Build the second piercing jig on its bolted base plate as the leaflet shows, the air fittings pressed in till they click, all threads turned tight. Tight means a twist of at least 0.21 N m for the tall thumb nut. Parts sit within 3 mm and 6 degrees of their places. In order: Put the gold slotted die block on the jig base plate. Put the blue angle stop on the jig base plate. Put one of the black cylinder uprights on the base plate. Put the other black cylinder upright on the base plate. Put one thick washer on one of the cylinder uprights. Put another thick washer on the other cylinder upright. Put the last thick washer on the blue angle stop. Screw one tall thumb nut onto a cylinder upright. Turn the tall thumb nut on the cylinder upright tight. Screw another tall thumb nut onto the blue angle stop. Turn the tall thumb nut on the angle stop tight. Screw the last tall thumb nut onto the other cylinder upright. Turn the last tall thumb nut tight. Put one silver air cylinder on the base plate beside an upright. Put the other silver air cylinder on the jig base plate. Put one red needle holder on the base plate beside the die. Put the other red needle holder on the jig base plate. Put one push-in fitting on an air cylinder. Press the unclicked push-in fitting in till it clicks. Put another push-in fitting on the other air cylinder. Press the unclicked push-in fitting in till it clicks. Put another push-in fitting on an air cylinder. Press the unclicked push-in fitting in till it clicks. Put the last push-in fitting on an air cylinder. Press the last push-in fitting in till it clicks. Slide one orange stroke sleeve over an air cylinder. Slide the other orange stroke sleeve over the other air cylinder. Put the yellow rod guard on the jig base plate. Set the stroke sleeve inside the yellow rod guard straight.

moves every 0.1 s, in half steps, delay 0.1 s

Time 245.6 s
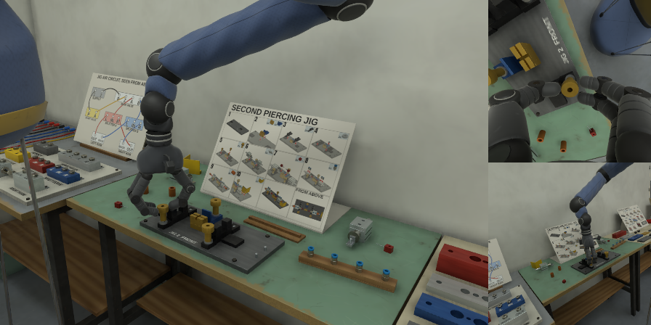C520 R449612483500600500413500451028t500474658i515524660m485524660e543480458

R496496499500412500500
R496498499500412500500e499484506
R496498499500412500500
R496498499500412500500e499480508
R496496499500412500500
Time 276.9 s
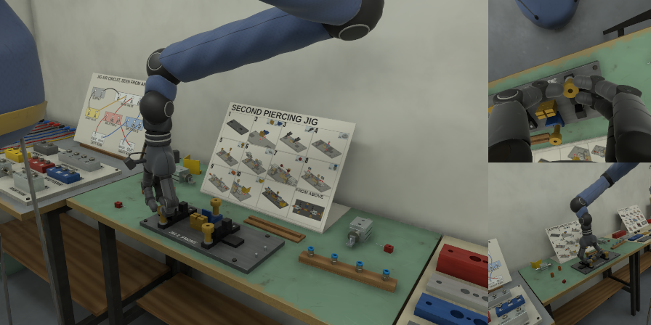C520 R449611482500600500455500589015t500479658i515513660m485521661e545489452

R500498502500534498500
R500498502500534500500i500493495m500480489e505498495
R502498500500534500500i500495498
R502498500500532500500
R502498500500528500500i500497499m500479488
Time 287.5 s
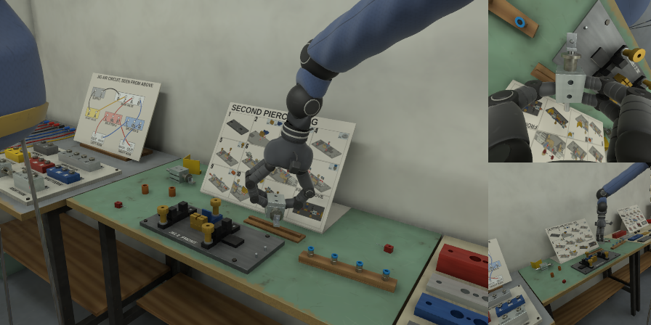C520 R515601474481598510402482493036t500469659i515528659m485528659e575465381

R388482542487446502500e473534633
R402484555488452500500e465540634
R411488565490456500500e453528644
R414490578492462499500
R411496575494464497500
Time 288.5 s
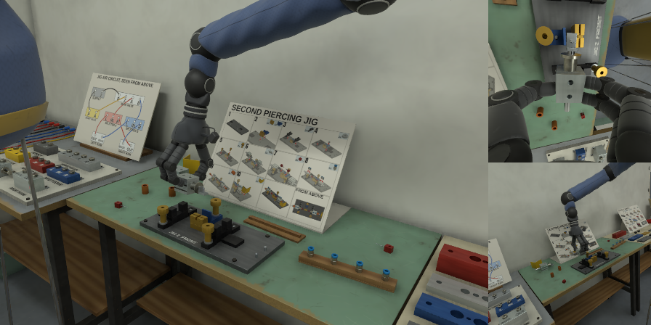C520 R455602500484598490439483423036t500469659i515528659m485528659e549479450

R463522491507494503500e496544491
R485510495e505528485
hold
R498496500502500500500
hold
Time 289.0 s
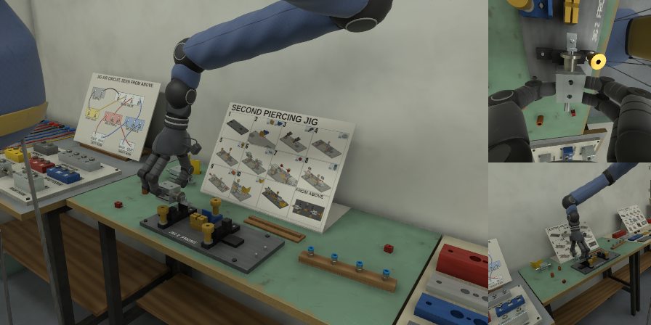C520 R448606499483598494442485420036t500469659i515528659m485528659e548484450

hold
hold
hold
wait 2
R496496497500500498500
R494498497503500494500
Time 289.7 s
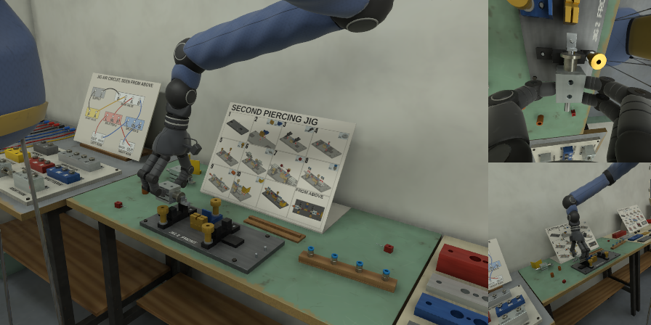C520 R448606499483598495442486420036t500469659i515528659m485528659e548484450

R494502497503500493500
R496504499501502494500
R498506500
R499508496
R501506496
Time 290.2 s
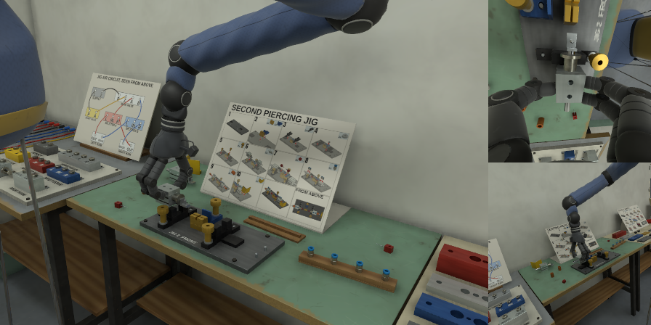C520 R448608499487599496441489420036t500469659i515528659m485528659e547485452

R500502498
R498500498
R496502497
hold
R498500498
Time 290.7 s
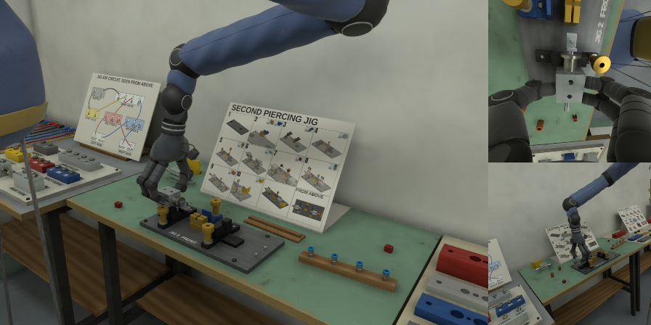C520 R448610499487599496441489420036t500469659i515528659m485528659e547486451

R498500498
R498500498
R498502498
R498504500
R498506500
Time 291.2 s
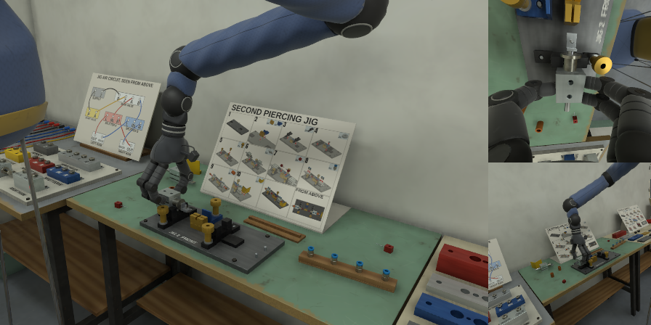C520 R448611499487599496441489420036t500469659i515528659m485528659e546487451

R498506500t500521487i500486496m500487497
R498508500
R498508500
R498506498
R498506498
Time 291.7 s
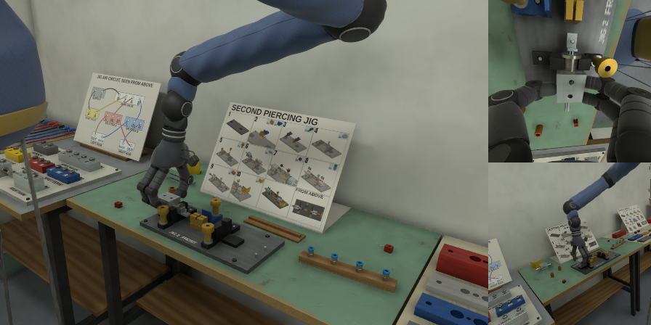C520 R448614499487599496441489420036t500470659i515529660m485529660e546489451

R498506498
hold
R498500500
hold
R498498498m500485495
hold
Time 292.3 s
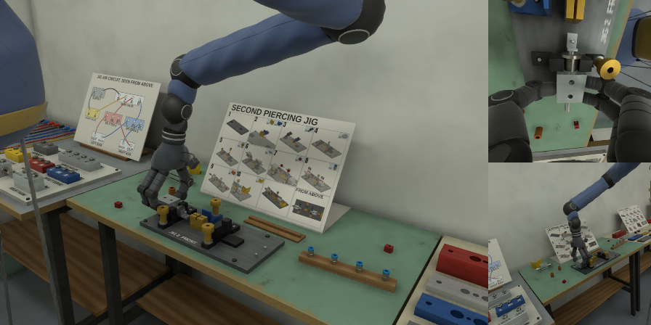C520 R448616499487599496441489420036t500470659i515529660m485529660e545490451

hold
R498496500
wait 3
R498498498t500516491i500488496m500489496
Rt500506497i500496499m500496499
R498500498t500499500i500501500m500501500
Rt500498500i500502500m500502500
Rt500497500i500503500m500503500
Rt500496500i500504500m500504500
Rt500494501i500506502m500505501
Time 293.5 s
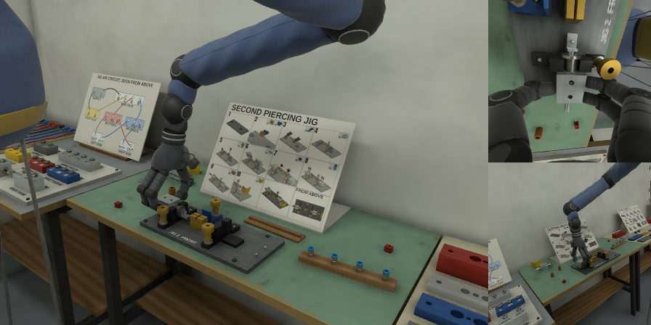C520 R448616499487599496441489420041t500467659i515531660m485531661e546490451

Rt500496501i500506503
Rt500499501m500502501
hold
R496494499i500499499
R496476499
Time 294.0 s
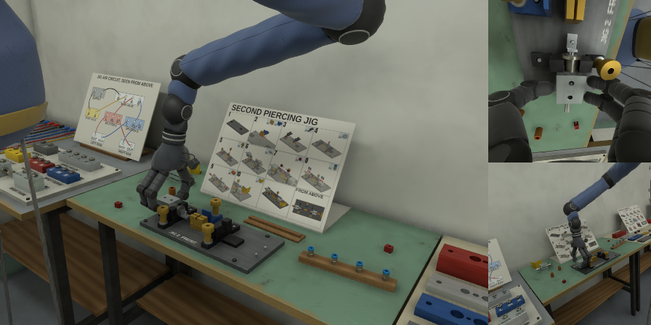C520 R449616499487599496441489420051t500463660i515538663m485536662e546490451

R498454502i500498499
R498440520503500496500i500499499
R497440538505500495500
R494462529503500496500
R496486509
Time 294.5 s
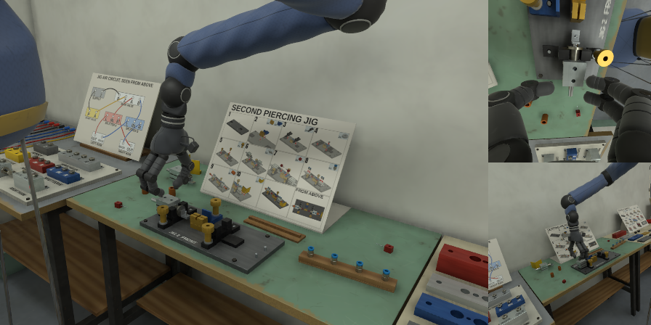C520 R448604503488599499441492420050t500463660i515536662m485536662e546484453

hold
hold
hold
hold
R495496550505502493500t500496506i500504506m500504506e478490532
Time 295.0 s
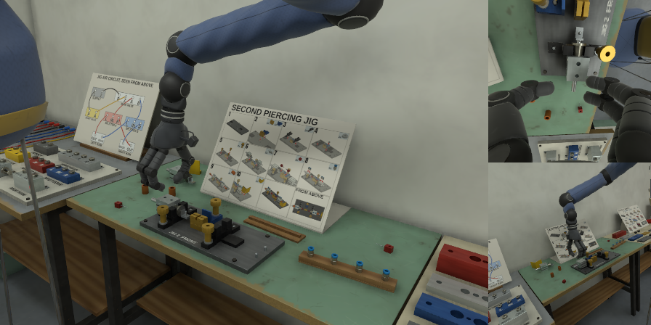C520 R448603505489599499441492420050t500463660i515536661m485536662e545483454

R495496603511504486500
R493496623511504484500m500502504
R493496623513506484500
R494496619515506483500e437490566
R494496617515504483500e433490565
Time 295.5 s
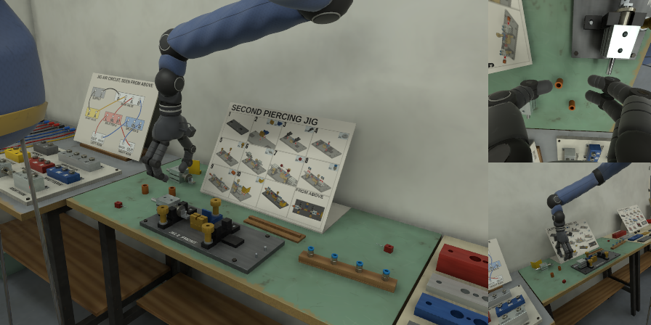C520 R448603530499600507438505422058t500459666i515540667m485539667e533481469

R494494619515506483500e429494562
R494496617515506483500e428498558
R495506605513504484500e429504552
R494518586510504488500e437510541
R496530554508504491500
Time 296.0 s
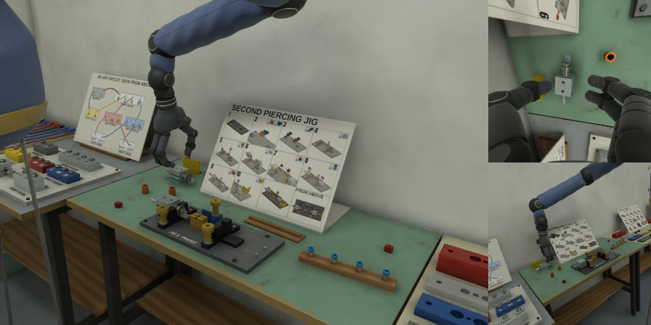C520 R448604562515597517436522426058t500459666i515540667m485539667e514479485

R498536524
R499524506
R498506500504498499500
hold
hold
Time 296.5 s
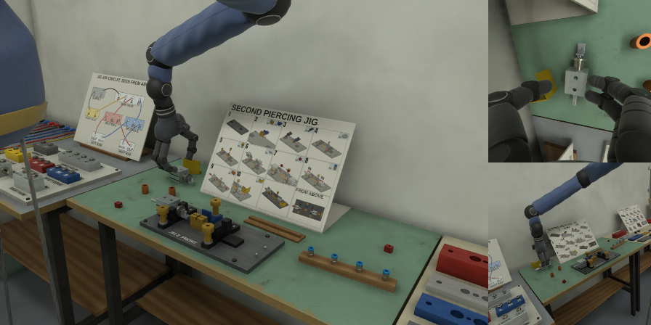C520 R448611569519596520436527428058t500459666i515540667m485539667e507483489

hold
hold
R498496500
hold
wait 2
R494522499500502500500t500502499i500499500m500499500
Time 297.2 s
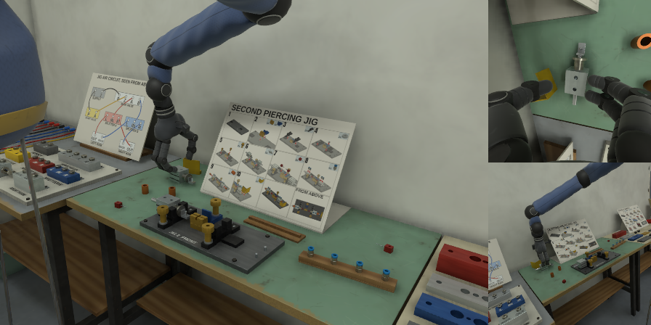C520 R447611570519596521436528428058t500459666i515540667m485539667e508483489

R492544499500504500500t500506498i500496499m500496499
R492548499t500502498i500499500m500499500
R496536499t500504499i500496499m500496499
R498518498t500508497i500493498m500493498
R496504497t500510497i500492497m500492497
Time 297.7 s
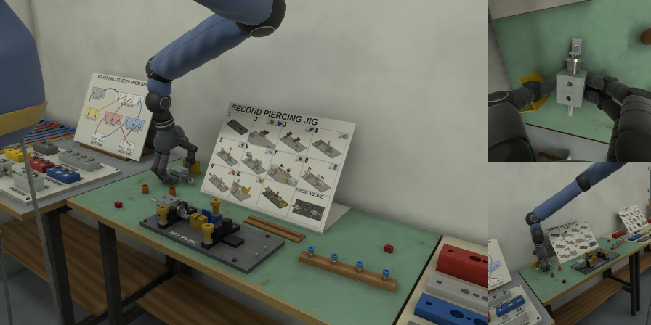C520 R447621570519596520435528429049t500464664i515536667m485536667e504489489

Rt500506498
Rt500500499i500499499m500499499
Rt500502499i500498499m500498499
Rt500509496i500492497m500492497
Rt500516493i500487495m500487495
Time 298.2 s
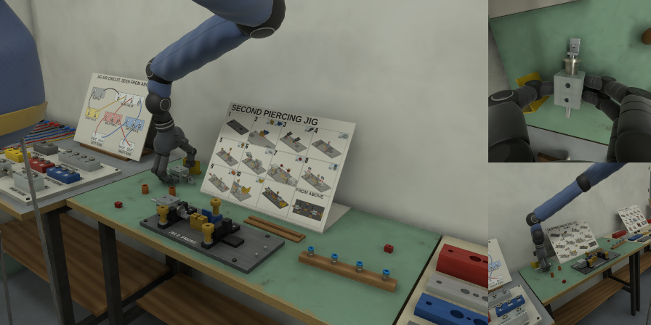C520 R447622570519596520435528429041t500469662i515532665m485532665e504490489

Rt500514494
Rt500515491i500484489m500484489
Rt500515490
hold
Rt500514492
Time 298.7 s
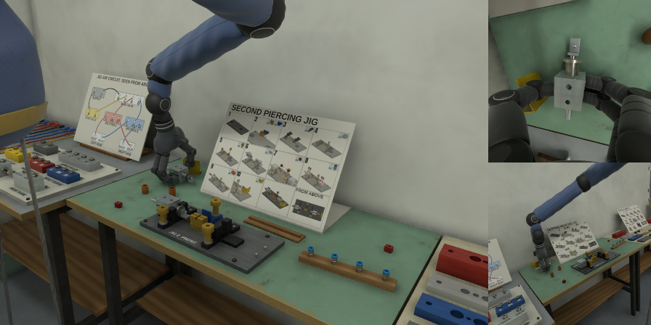C520 R447622570519596520435528429037t500471658i515531661m485531661e504490489

hold
R498494498
hold
hold
hold
R498476498500502500500
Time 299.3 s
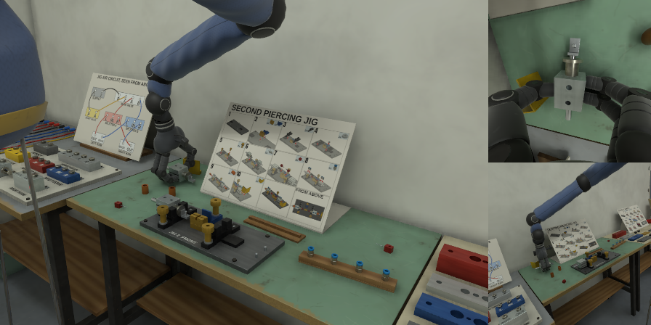C520 R447622570519596520435528429037t500471657i515531661m485531661e504490489

R499458496500506500500
R499460494500522500500
R500474490500538500500
R500486488498548498500e468492520
R501494486498554498500e455464534
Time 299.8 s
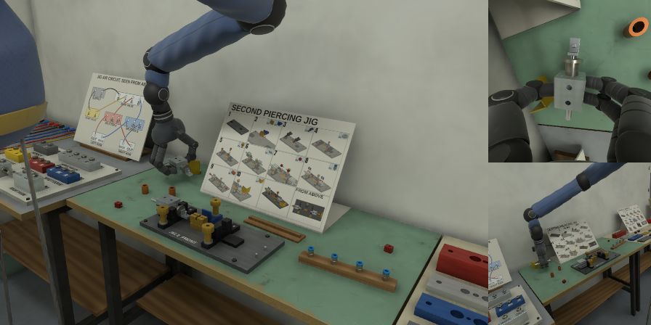C520 R447614568522596517422528444037t500471657i515531661m485531661e505488489

R502494488500556498500e450450539
R503494486498556498500e448448537
R505494485498556500500e456468528
R505494487500556500500e463482522
R502498488498550500500t500514495e466494516
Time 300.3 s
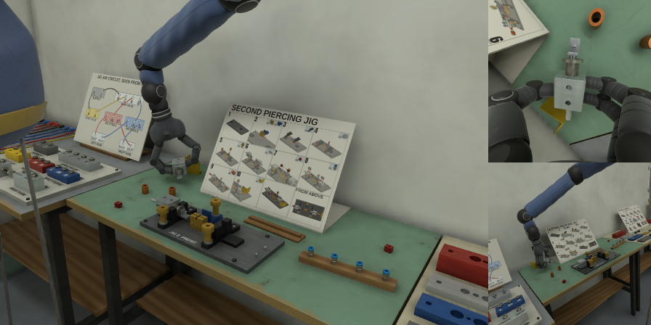C520 R449615564528596503404528493037t500471657i515531661m485531661e494477498

R502502490498542500500e474512509
R500516492500530500500e481524505
R499524494500516500500
R498514498500508498500
hold
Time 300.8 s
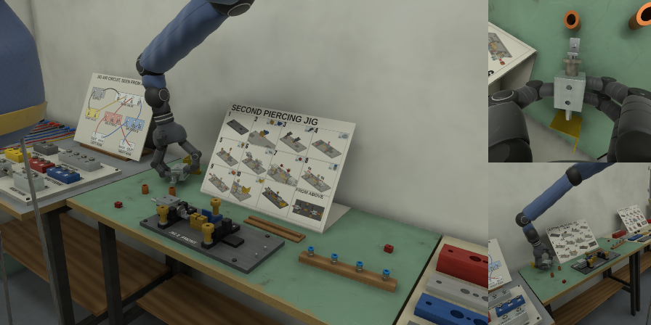C520 R449619562527596494406528522037t500471657i515531661m485531661e488479500

hold
R498496498
hold
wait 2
R498498500
hold
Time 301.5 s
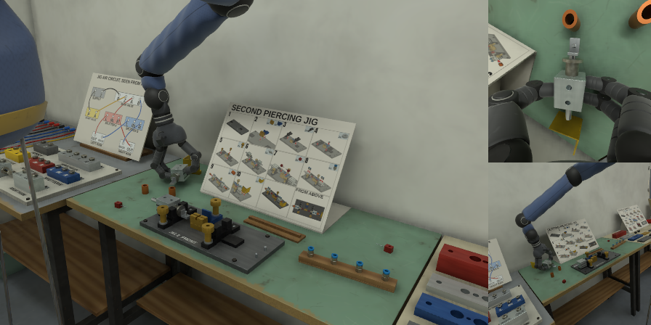C520 R449619562528596494407528522037t500471657i515531661m485531661e488479500

R498496498
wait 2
R498498500
R498502500
R498504498
R498502498
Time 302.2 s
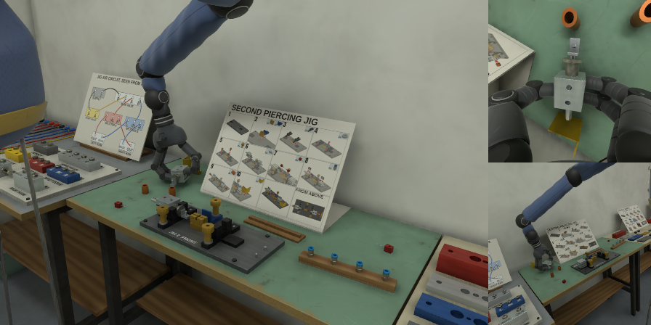C520 R449621562528596494407528522037t500471657i515531661m485531661e488480500

R498502498
R496504497
R496504499
R498502500
R498504498
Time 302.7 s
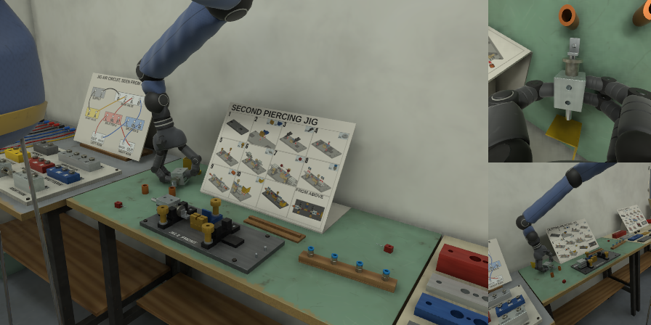C520 R449623562528596494407528522037t500471657i515531661m485531661e487482500

R498504498
R498494498
hold
hold
hold
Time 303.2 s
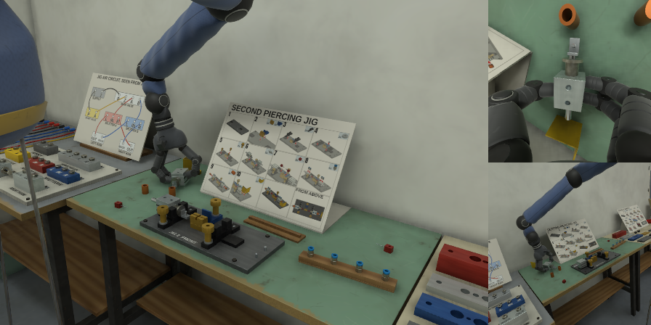C520 R450623562527596494407528522037t500471657i515531660m485530660e487482499

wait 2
R496498499t500510497i500489495m500489495
Rt500504499i500496499m500496499
R498496498t500499500i500501500m500501500
Rt500498500i500502500m500502500
Rt500497500i500503500m500503500
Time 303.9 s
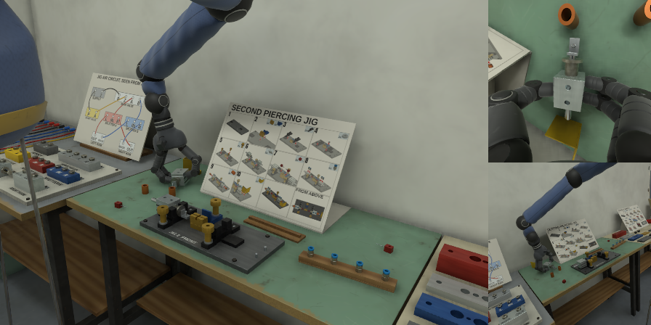C520 R449623562527596494407528522040t500469658i515531660m485531661e487482499

Rt500497502i500504502m500504502
Rt500495505i500505505m500505505
Rt500495504m500504504
hold
Rm500503502
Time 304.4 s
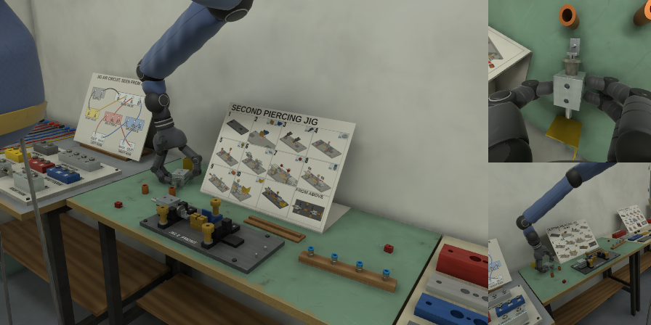C520 R450622562527596494407528522050t500463662i515536664m485536664e487482499

Ri500503502m500503502
Rm500504502
R496498497t500500501i500504502
R494478497498500500500t500499501
R494458497496500499500i500504501m500504501e495470507
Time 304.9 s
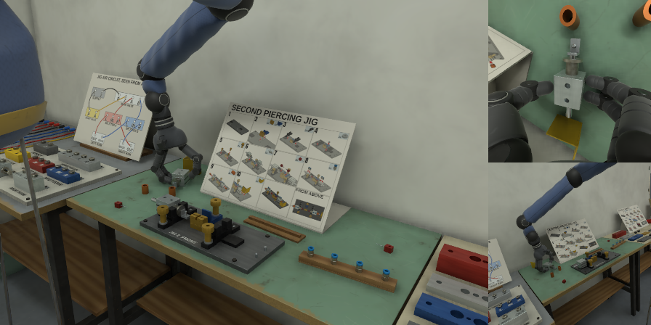C520 R449622562527596494406528522054t500461663i515538666m485538666e488482499

R496464497i500500499m500500499e490470510
R496486497498500500500i500499499m500499499
Rm500498499
R498496500
Ri500499500
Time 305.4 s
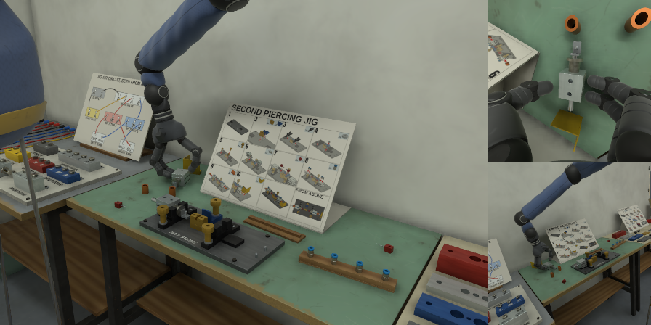C520 R449617561527596492406528521055t500460664i515539665m485538665e488476500

hold
R487486483495508503500t500498503i500502503m500502503e493488505
R470466454486518512500i500502503e492458513
R473462458484514521500t500499503e514454503
R499476494492500531500m500500501e550476481
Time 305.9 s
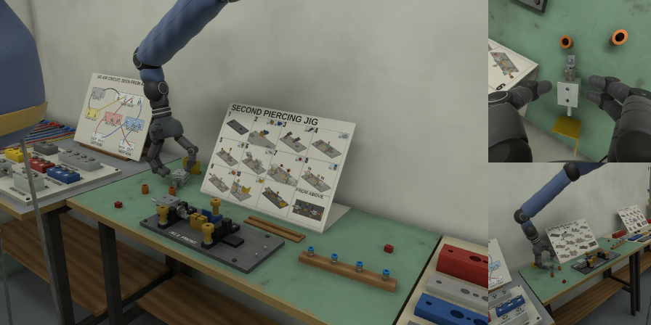C520 R445612556521597484407524526059t500459666i515540668m485540668e487471501

R520490526500492535500
R523490543500492533500
R515490537498494524500e521520486
R505492517e507522493
Re503512496
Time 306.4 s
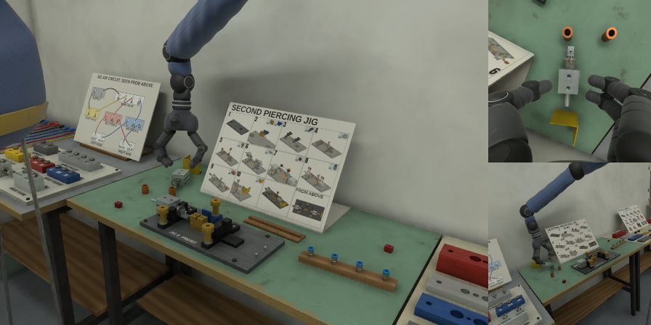C520 R449610563496598482402500521059t500459667i515540668m485540668e499469497

R496496497502500500500
hold
hold
hold
hold
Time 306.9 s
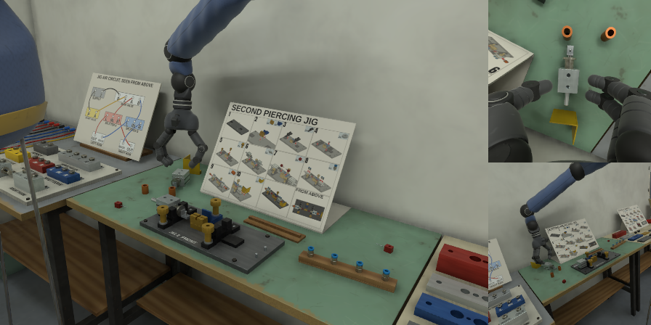C520 R448610563496598483402500521059t500459667i515540668m485540668e500470496

hold
hold
hold
R500522498t500501499i500499500m500499500
R502546498500502498500t500505497i500496499m500496499
R501550496t500502499i500499500m500499500
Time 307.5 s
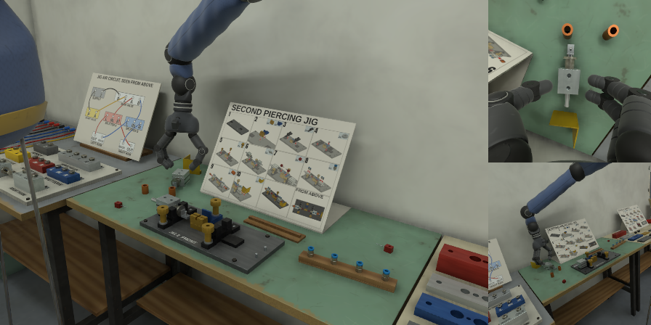C520 R449613563496598483402500521057t500460667i515540668m485539668e499471496

R498538500t500505498i500496499m500496499
R496522497t500508498i500494499m500494499
Rt500509497i500492498m500492498
Rm500495498
Rt500502499i500498499
